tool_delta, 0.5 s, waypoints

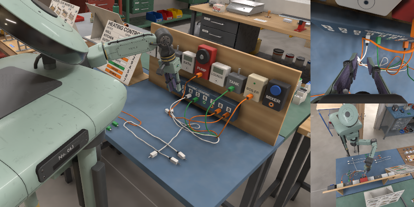R 123 572 1084, 29 95 9, 75 -17 -64, 26. Base. Camera 1558, 3 52 85, 100 -5 0

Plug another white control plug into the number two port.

R505479526511503481500 B500500500
